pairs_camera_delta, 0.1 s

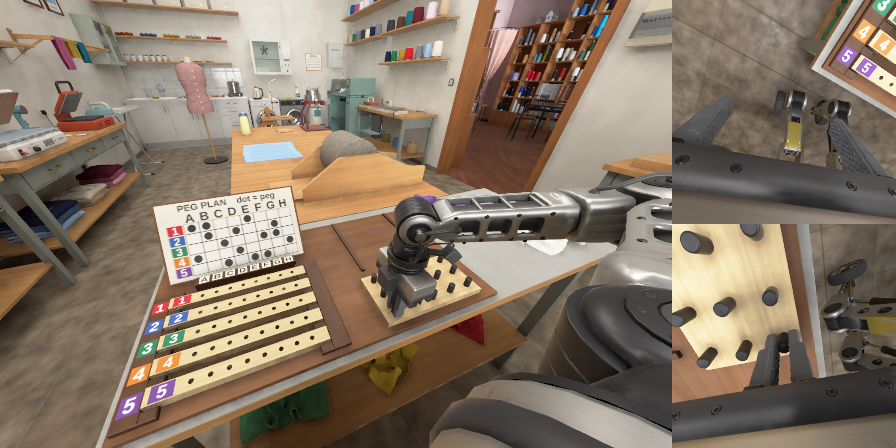R 123 170 462, 0 84 55, 36 51 -78, 12. L -357 207 151, 0 84 55, 81 -32 49, 110. Base. Head -36 33. Camera 439, 0 -84 -55

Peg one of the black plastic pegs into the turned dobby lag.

R: position x=+0 y=-1 z=-1 grip=-12 | base forward=+0 left=+0 turn_left=+0.0
